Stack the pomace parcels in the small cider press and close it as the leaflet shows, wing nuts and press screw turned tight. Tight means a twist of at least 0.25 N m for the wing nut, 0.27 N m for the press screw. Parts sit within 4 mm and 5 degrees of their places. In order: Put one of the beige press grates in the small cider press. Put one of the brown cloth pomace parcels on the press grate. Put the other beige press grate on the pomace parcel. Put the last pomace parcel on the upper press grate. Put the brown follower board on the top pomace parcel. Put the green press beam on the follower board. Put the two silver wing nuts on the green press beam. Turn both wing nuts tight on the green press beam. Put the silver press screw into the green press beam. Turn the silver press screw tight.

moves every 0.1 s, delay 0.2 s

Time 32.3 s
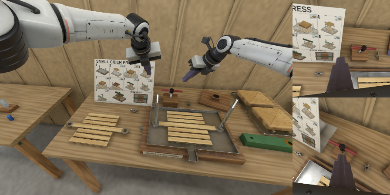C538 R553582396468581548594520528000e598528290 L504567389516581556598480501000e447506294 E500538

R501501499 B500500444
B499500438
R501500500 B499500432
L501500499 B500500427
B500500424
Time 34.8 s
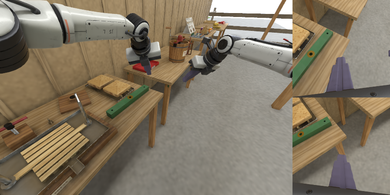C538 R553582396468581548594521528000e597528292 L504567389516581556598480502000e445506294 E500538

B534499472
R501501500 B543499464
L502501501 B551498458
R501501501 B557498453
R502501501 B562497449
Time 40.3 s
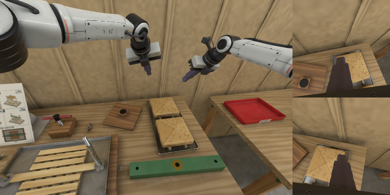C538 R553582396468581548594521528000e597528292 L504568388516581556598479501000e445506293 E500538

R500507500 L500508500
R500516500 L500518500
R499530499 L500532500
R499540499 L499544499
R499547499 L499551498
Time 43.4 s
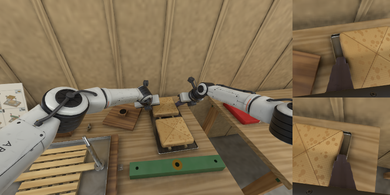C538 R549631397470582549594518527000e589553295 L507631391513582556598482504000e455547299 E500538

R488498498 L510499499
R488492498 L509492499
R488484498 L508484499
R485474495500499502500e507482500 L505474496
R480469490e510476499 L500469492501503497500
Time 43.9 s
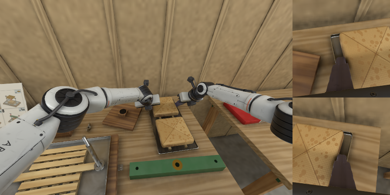C538 R549628397470582549594518527000e590551294 L507628390513582556598482504000e454545298 E500538

R470469481500500502500e512472498 L490469485501504497500
R461471473500501503500e512469497 L481471478500505497500
R457472469500502503500e507468497 L476472474500505497500e450468496
R456472468500502503500e502469498 L475471474501505498500e449476492
R456473468500501503500e498472498 L476472474500505498500e452477488
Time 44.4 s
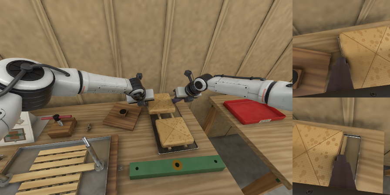C538 R538615387473582550596518523000e595536293 L495616382515582555598482500000e435528299 E500538

R457473468500501503500 L476472474500505497500e456477485
R456472468500501503500 L476473473500506497500e457477481
R456472468500501503500 L475473473500506497500
R456472468500501503500 L476472473500505497500
R456473467500501503500 L476472473500505498500e455496474
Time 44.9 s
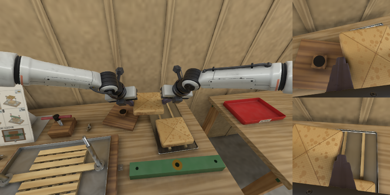C538 R520602371476582552597518516000e593521292 L478603368519582554598482494000e411516290 E500538

R456472468501501503500 L476472474501506498500
R456472468501501503500 L475473474501506497500
R457472468500501503500e478480500 L476472474500506497500
R457472468500501503500e476480499 L476472473500505497500
R457472468501501504500e474482499 L476473473500505497500
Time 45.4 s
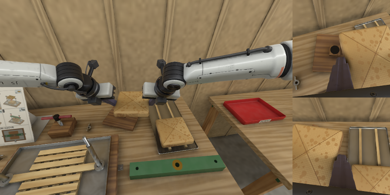C538 R502590354480582553598517510000e583511293 L460590354522582553598482487000e389513273 E500538

R457473468501501504500e473482498 L475473473500506498500
R457472469501501503500 L475473473500506498500
R457472469501501503500 L475473473501505497500
R457472469501501503500 L475474473501505497500
R458473469501501503500 L476474473500506498500
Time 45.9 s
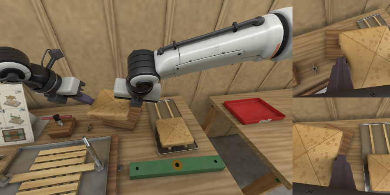C538 R484577338483582554598517504000e567502291 L442578341526582551597481482000e373517252 E500538

R459473470501501504500e468484489 L476474474500506498500
R461474472501501504500 L478475475500505497500
R467479477 L485481480500504497500
R475485485501499503500 L492487486500504498500
R484490493 L501493493
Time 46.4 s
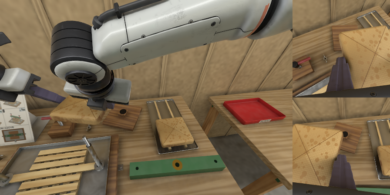C538 R469567324486582555598517499000e553495287 L427567329529582550595481476000e366526237 E500538

L506496496
R492496499501498504500
hold
hold
hold
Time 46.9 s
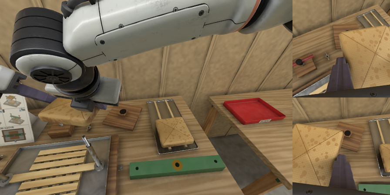C538 R466565321487582555598518498000e549494285 L424565327529582549595482475000e365529233 E500538

B500500501
B499500504
B499500506
B499500509
B499500511
B498500513
B498500514
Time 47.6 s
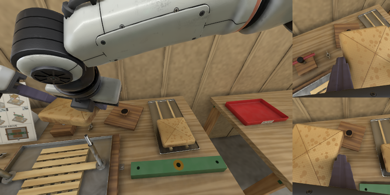C538 R466565321486582555598518498000e548494285 L424565327529582549595482475000e365529232 E500538

B498500516
B498500517
B497500517
B497500516
B498500516
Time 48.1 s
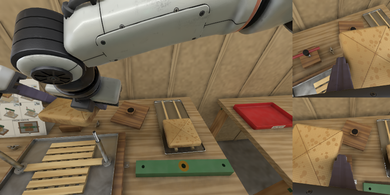C538 R466565321486582555598518498000e548494285 L424565327529582549595482475000e365529232 E500538

B498500515
B498500514
B498500512
B499500510
B499500507
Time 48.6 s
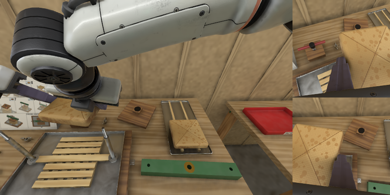C538 R466565321487582556598518498000e548494285 L424565327529582549595482475000e365529232 E500538

B500500505
hold
B500500501
B499500503
B499500506
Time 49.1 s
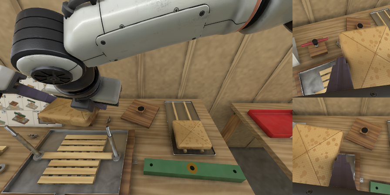C538 R466565321486582556598518498000e549494285 L424565327529582549595482475000e365529233 E500538

B499500509
B498500511
B498500512
B498500514
B498500516
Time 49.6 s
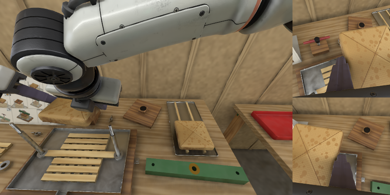C538 R466565321486582555598518498000e548494285 L424565327529582549595482475000e365529232 E500538

B498500516
B498500516
B498500517
B498500516
B498500515
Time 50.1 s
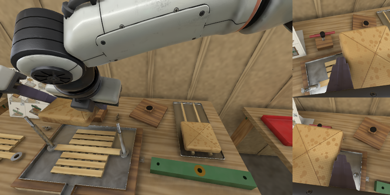C538 R466565321486582556598518498000e548494285 L424565327529582549595482475000e365529232 E500538

B498500513
B498500511
B498500509
B499500507
B500500505
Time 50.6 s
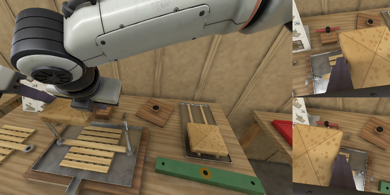C538 R466565321487582556598518498000e549494285 L424565327529582549595482475000e365529232 E500538

hold
B499500503
B499500505
B499500505
hold
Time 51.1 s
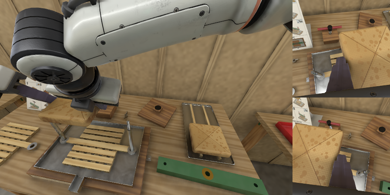C538 R466565321486582555598518498000e548494285 L424565327529582549595482475000e365529233 E500538

hold
hold
hold
R492489500 L508490498
R492480500 L508481498
R493467500 L508468497
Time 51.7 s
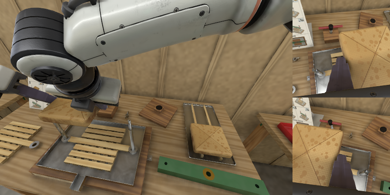C538 R466565321486582556598518498000e549494285 L424565327529582549595482475000e365529233 E500538

R493460500 L508462498
R493473500 L509475499
R492496501 L508497500
R491520501e497506504 L507521500
R491536500e496510507 L508537499
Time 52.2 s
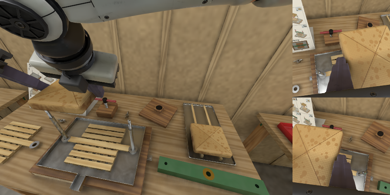C538 R466552322487582556598518498000e550491283 L424553327529582549595482475000e366525236 E500538

R492543500e494514509 L508544498
R492543499 L508544498
R493543499501499503500 L508545497
R492544499 L509545497
R492544499e489519508 L509545497
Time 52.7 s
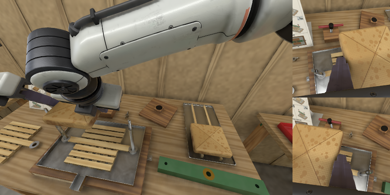C538 R466574322487582556598518498000e547498288 L424574328529582549595482475000e365533232 E500538

R492543499e489519507 L509544497
R492543499e488521507 L508544497
R492543499e488523507 L508544498
R492542499e492531510 L509544498
R492539500e496538512 L509541497e501506509
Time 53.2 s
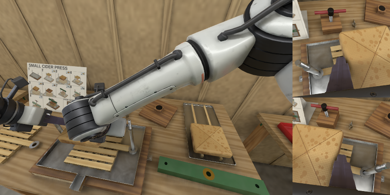C538 R466599322487582556598518497000e540510292 L424599328529582549595482474000e365536232 E500538

R492529500e500535510 L509530497
R492518500e502527507 L509519497
R492507500e503515504 L510506498
Re502507502
hold
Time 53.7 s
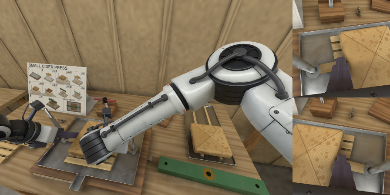C538 R466617322487582556598518497000e539525296 L424617328529582549595482475000e365538235 E500538

hold
R493499499501499503500 L511500499500503497500
R495503499501500503500 L513504499500504497500
R494505499 L512506499
R493505499e501511502 L511506498
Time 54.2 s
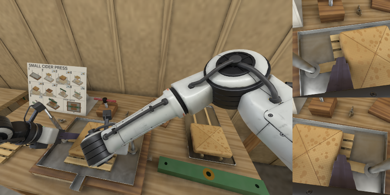C538 R466618322487582556598518496000e539527296 L424618328530582549595481474000e365538236 E500538

R493505499e504514503 L511506498
R493504500e503512502 L510505498
R494501500e505507502 L507502499
R497499500 L504500499
R500498499 L500500499500502498500
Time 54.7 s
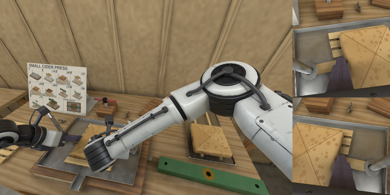C538 R467622321487582556598518496000e540532298 L425622328530582549594481473000e365538238 E500538

R503497499 L497499500
R505496499 L494497500
R507496499 L492497501
R506499499
R503500500 L498499501
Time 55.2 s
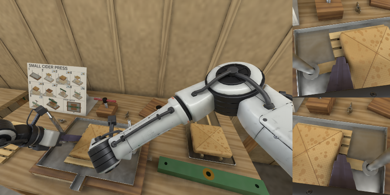C538 R468621321485581556598520497000e544531298 L423622328533581548594480471000e365539236 E500538

hold
hold
R500492500 L500492500
R500482500499501500500 L500481500500501500500
R500470500498503501500e504480498 L500468499499503502500
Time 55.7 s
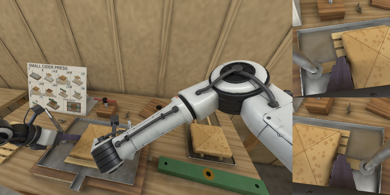C538 R470621321485581556598520497000e545531299 L422621329533581548593480471000e365539236 E500538

R500461500497506502500 L500459499498506505500
R501455499493513505500 L500452498497512509500
R502451498490520508500 L499449497495518513500
R502449498488523509500e507480496 L499447497494521515500
R501449498487524510500 L498447497493522515500
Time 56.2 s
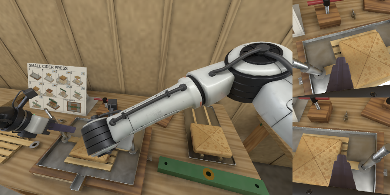C538 R470601320488585552595525481000e549520298 L422600328530586541590488459000e365535236 E500538

R500449498487524510500 L495448500493523516500
R500450499487525509540 L492450506493525518540
R501453503487526510540 L485458516493527519540
R502458510486527511540 L478469527493527520540
R505469523485528511540 L472484537493526519540
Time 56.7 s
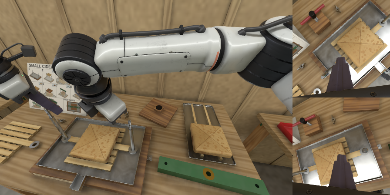C538 R470573319492594534570530435000e551512295 L419572329516597520566505425000e373521254 E500538

R506480533485528511540e499500500 L469498543493525518540e536482543
R507491542486528511524 L468513543493525519540
R508497546487528511500 L469522541494525519500
R507501544488526510500 L472530537495524518500
R505501539489522509500 L476533531496522517500
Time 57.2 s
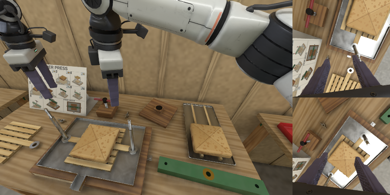C538 R473561335484598512521515403070e549514296 L403570349488599504520507402069e391515277 E500538

R504500528492516507500 L482528522497517513500
R503500517496511504500 L488520514498511509500
R501500508 L494510507500506505500
hold
R500500501501500500500
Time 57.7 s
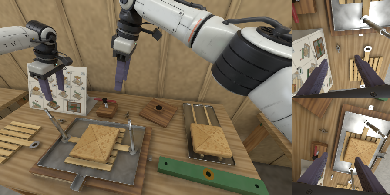C538 R476561350474597502488499401070e541517295 L393583361467594503488500401069e399520285 E500538

hold
hold
B500500497
B499500491
B499500484
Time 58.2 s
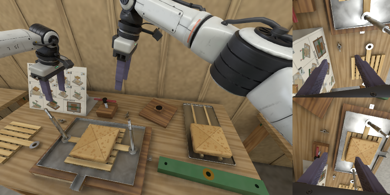C538 R476561351474597503488500401070e541517295 L393583361467594505487500401069e399520285 E500538

B498500478
L501500501 B498500472
R501499500 L501500501 B498500466
B497500460
R501500500 B497500454
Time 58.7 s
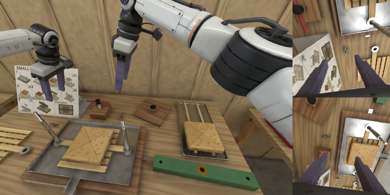C538 R476561351474597503488500401070e543517294 L393583361467594505487500401069e401520286 E500538

L501500500 B496500449
B496500444
B496501439
B496501434
R500500500 B495500430
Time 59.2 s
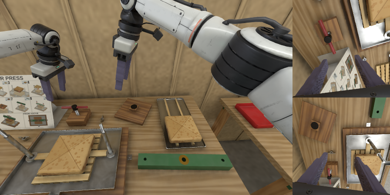C538 R476561351474597503488500401070e544517294 L394583361467594505487500401069e401520287 E500538

R501500500 B495500427
R501500500500501500500 L501499500 B495500424
R500500500 B494500422
B494501420
B494501418
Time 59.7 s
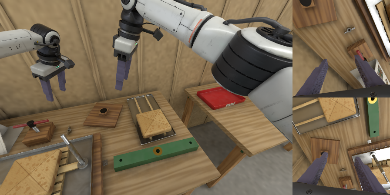C538 R476561351474596503487500401070e545517293 L394583361467594504487500401069e402520288 E500538

B494501416
L500500501 B494500415
B495500415
B495500415
B494501416
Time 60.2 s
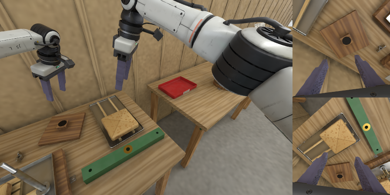C538 R476561351474596503487500401070e542517295 L394583361467594504487500401069e400520285 E500538

B494501418
B494500420
L500500500 B495500422
B495500424
B495501427
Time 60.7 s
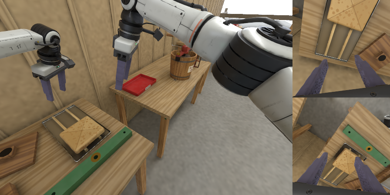C538 R476561351474596503487500401070e545517294 L394583362467594504487500401069e402520288 E500538

L499500499500500500500 B495501431
B495500435
B496500440
B496500444
B497500449
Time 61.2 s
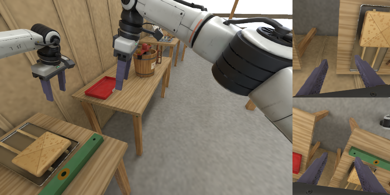C538 R476561351474596503487500401070e544517294 L394583361466594504488500401069e402520287 E500538

R499500499 B497500455
B497500461
L499500500 B497500466
B498500472
R499500500 L499500500 B499500479
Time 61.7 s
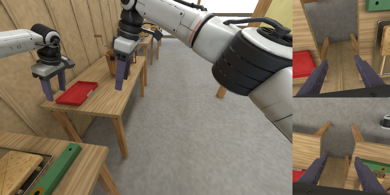C538 R476561351474596503487500401070e543517295 L394583361466594504487500401069e401520286 E500538

B499500485
R499500500500499500500 L498500499 B499500491
B499500498
B494500504
B484500508
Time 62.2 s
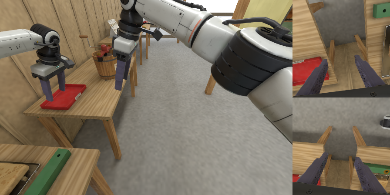C538 R476561351474596503488500401070e542517295 L393583361466594504487500401069e399520285 E500538

B474500513
B465500517
R499499499 B457499521
B450499525
B444498528
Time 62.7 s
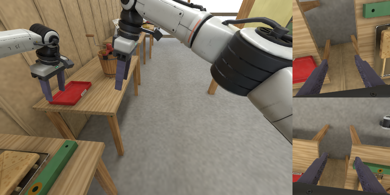C538 R476561351474596503488500401070e541517293 L393583361466594504487500401069e399520281 E500538

B439498531
L500500499 B435498533
B433498534
R499500499 L499499499 B432498534
R500500500 L500499500 B431498534
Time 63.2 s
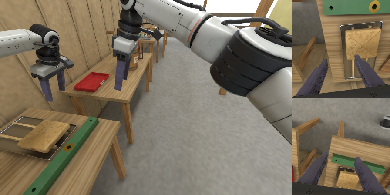C538 R475561351474596503488500401070e540517292 L393583361467594504487500401069e398520279 E500538

B432498534
B435498533
B439498531
B444498528
B451499525
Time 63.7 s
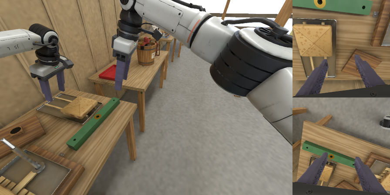C538 R475561351474596503488500401070e540517292 L393583361467594505487500401069e398520280 E500538

B458499522
B465499518
R501501501 L501501501 B474500513
B483500509
L501501502 B492500504
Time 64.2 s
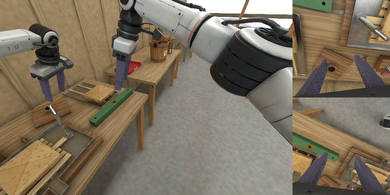C538 R475561351474596503488500401070e541517294 L393583361467594505487500401069e399520283 E500538

B498500504
B501500509
B501500518
B500500527
L498500499 B499500535
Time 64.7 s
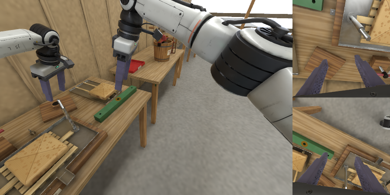C538 R475561351474596503488500401070e541517295 L393583361466594504487500401069e399520284 E500538

R499499499 B499500542
L499500499 B500500549
R499500500 B500500556
B500500562
R499500500 B500500567
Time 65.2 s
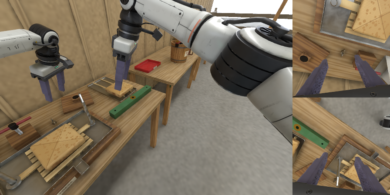C538 R475561350474596503488500401070e539517296 L393583361466594504487500401069e397520282 E500538

L499500499 B500500571
R499500500 B500500575
B500500578
L500500500500499500500 B500500580
B500500582
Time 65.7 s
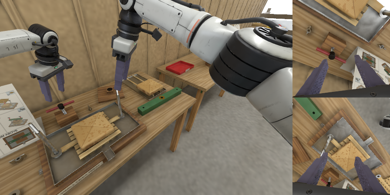C538 R475561350474596503488500401070e538517296 L393583361467594504487500401069e396520281 E500538

B500500583
B500500582
B500500581
B501500579
B501500576
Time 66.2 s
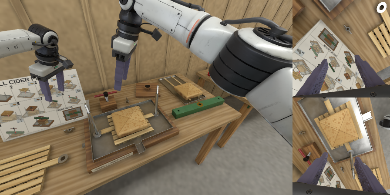C538 R475561350474597503488500401070e538517296 L393583361467594504488500401069e397520281 E500538

B500500572
B500500567
B500500562
R501500501500500500500 B500500557
L501500500 B500500551
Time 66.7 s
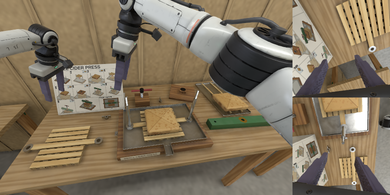C538 R475561350474597503488500401070e541517295 L393583361467594504488500401069e399520285 E500538

L501499500 B500500543
B500500536
R501500500 L501500501 B500500528
B500500520
L501500501 B500500512
